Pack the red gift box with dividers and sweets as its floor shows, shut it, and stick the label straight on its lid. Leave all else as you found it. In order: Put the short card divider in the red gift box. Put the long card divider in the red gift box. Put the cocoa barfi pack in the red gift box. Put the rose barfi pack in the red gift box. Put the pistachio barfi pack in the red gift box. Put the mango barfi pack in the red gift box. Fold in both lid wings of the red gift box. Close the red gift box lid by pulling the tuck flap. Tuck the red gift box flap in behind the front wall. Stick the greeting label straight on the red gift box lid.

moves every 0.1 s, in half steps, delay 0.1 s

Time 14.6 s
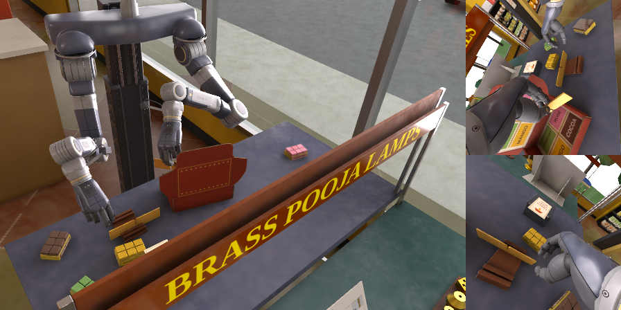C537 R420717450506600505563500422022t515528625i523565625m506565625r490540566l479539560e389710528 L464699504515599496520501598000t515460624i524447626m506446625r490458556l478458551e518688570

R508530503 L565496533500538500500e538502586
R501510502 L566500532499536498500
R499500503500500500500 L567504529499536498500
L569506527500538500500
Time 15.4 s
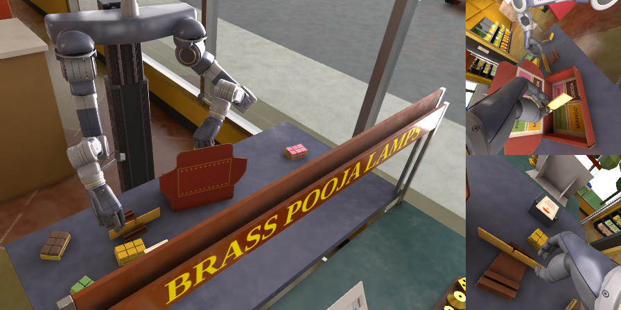C537 R425722451503600502563500423022t515528625i523565625m506565625r490540566l479539560e388711532 L493700517511599489570500571000t515460624i524447626m506446625r490458556l478458551e528688602

L567508528502538499500
L566508526501536497500e516476512
L555506520499530498500e517478508
L539506514500522500500
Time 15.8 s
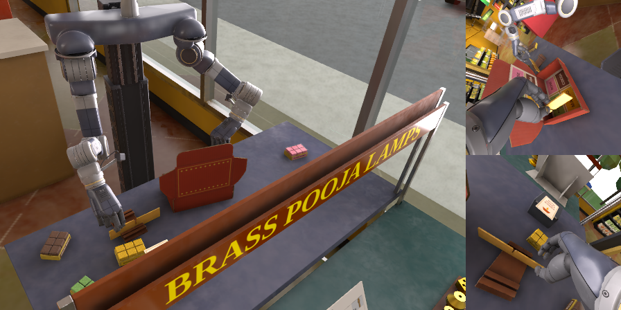C537 R425722451503600502563500423022t515528625i523565625m506565625r490540566l479539560e388711532 L508702522507599486587500548000t515460624i524447626m506446625r490458556l478458551e530685607

L518502507500512500500
hold
hold
L496500502501500497500
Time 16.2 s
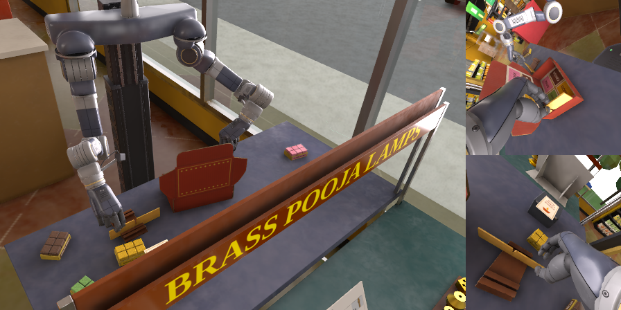C537 R425722451503600502563500423022t515528625i523565625m506565625r490540566l479539560e388711532 L514703524505599485592501539000t515460624i524447626m506446625r490458556l478458551e532683608

hold
L499498503
R497498499
hold
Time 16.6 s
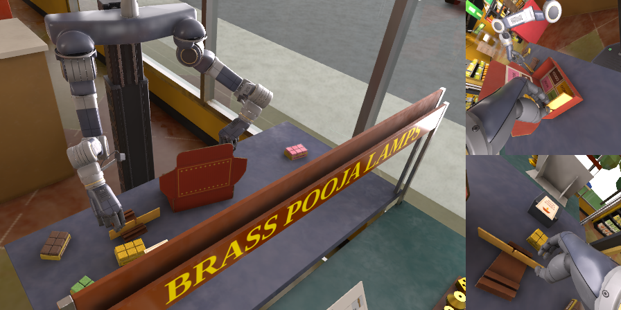C537 R425722451503600502563500423022t515528625i523565625m506565625r490540566l479539560e388711532 L514703524506599485592500539000t515460624i524447626m506446625r490458556l478458551e532683608

hold
hold
R496514502500502500500t500504500i500497500m500496500
R495530502
R496534502i500496500
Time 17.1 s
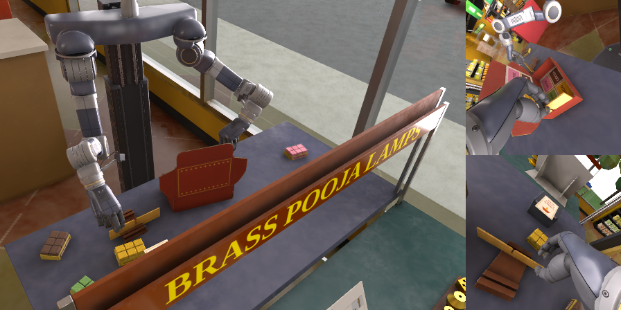C537 R424723451502600502563500422020t515529625i523565625m506564625r490540566l479539560e388711532 L514703524506599485592500539000t515460624i524447626m506446625r490458556l478458551e532683608

R498530501t501505499i500499500
R499518503t500501500i500499500
Rt500499500
hold
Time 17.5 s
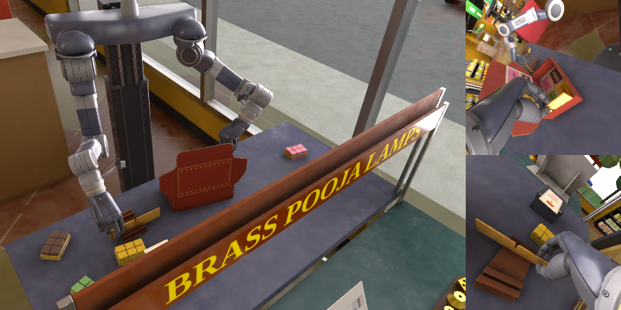C537 R424730451502600502563500422012t515534624i523562625m506561625r490540566l479539560e387712535 L514703524506599485592500539000t515460624i524447626m506446625r490458556l478458551e532683608

Rt500503500i500497500m500497500
Rt500505500i500496500m500496500
Rm500496500
Rt500505500i500496500m500496500
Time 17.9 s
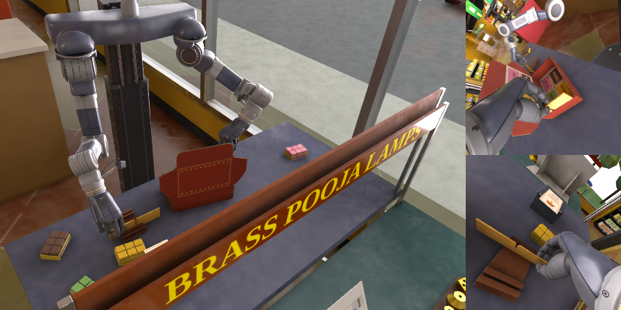C537 R424730451502600502563500422007t515536624i523559625m506558625r490540566l479539560e387712535 L514703524506599485592500539000t515460624i524447626m506446625r490458556l478458551e532683608

Rt500504500i500496500m500496500
Rt500504500i500496500m500496500
Rt500501500i500496500m500498500 Li498509496r500499500
Rt500503499i500499500
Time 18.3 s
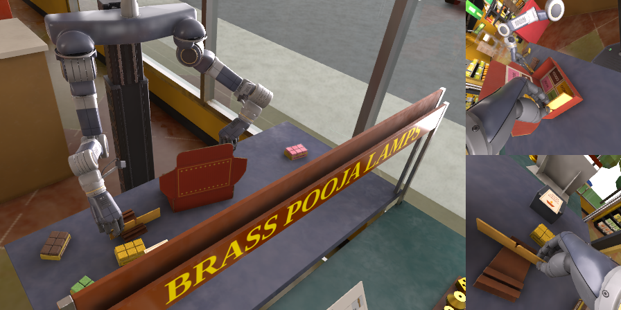C537 R424730451502600502563500422001t515539625i524555625m506554626r490540566l479539560e387712535 L514703524506599485592500539000t515460624i524448626m506446625r490458556l478458551e532683608

Rt501509497i499498499m500497498r500500499l500500499
Rt501515495i499496498m500495497r500500497l501500497
Rt501516494i499494497m500494496
Rm499493497r500500497l501501497
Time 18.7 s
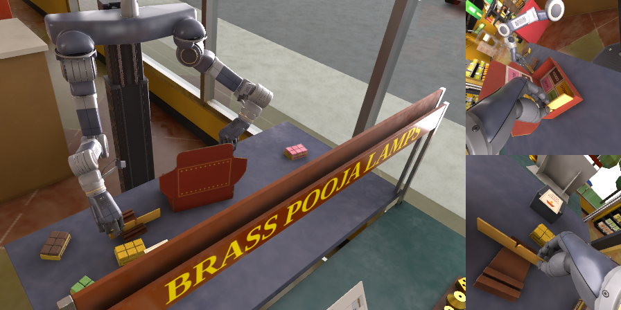C537 R424730451502600502563500422000t515541624i523555625m506554625r490540564l479539558e387712535 L514703524506599485592500539000t515461624i525448625m506446625r490457556l478458551e532683608

Rt501514495i499493497r500500497l501500498
R498496501t501513495l500500498
R498478501r500500497l500500498
R499454503
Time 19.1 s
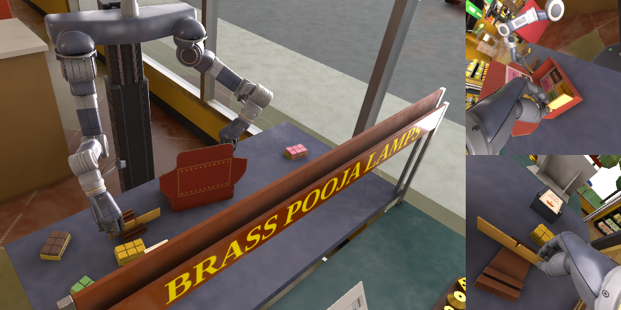C537 R424729451502600502563500422000t515541624i524555625m505554625r490540561l479539555e387712535 L514703524506599485592500539000t515461624i525448625m506446625r490457556l478458551e532683608

R501434513r500501497l500501498
R504424529500502500500
R510434559500506500500
R520452585500508500500r500501498l500501498
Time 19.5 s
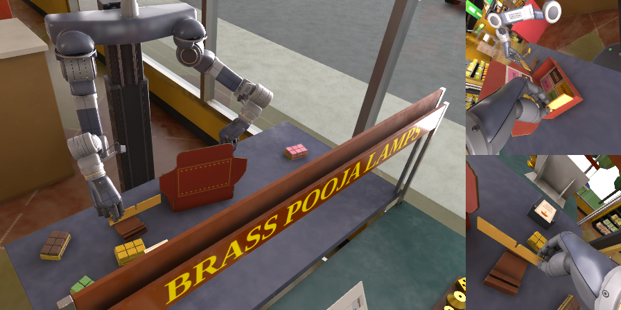C537 R425715455503600502562500421000t515541624i524555625m505554625r490541558l479540553e389711531 L514703524506599486592500539000t515461624i525448625m506446625r490457556l478458551e532683608

R532464597500508500500
R540468596500510500500
R551476591502510499500m500493496r499502499
R563484584502512499500
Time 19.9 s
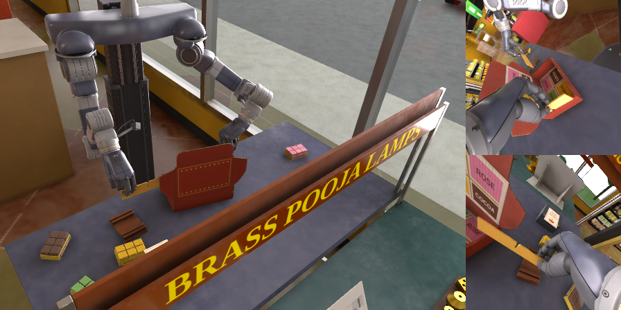C537 R433707476503600501556499417000t515541624i524555625m505554625r490541556l478541551e388713539 L514703525506599485592500539000t515461624i525448625m506446625r490457556l478458551e532683608

R573494577502512499500
R581500569500514500500
R587506560500514500500
R592512551502514499500
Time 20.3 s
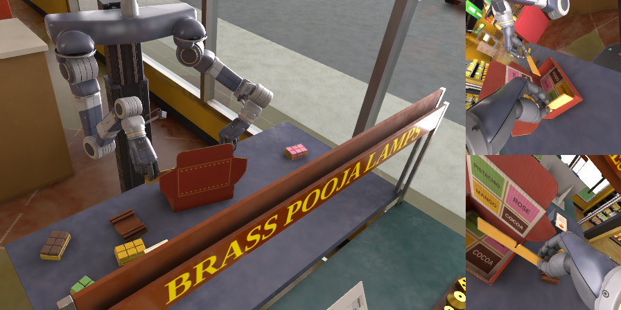C537 R450706492503600501547499412000t515541624i524555625m506554625r490543556l478541551e389713540 L514703524506599485592500539000t515461624i525448625m506446625r490457556l478458551e532683608

R592520545502514499500
R584530537502512499500
R552550525502508499500
R520568511
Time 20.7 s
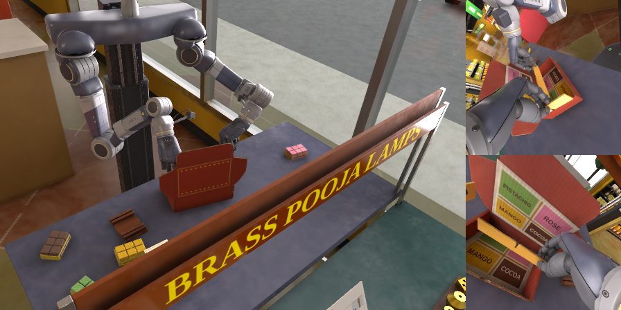C537 R469712501503600501539500408000t515541624i524555625m506554625r490543556l478541551e398711538 L514703524506599485592500539000t515461624i525448625m506446625r490457556l478458551e532683608

R502570504499500498500
R496556502
R497530499
R497510499
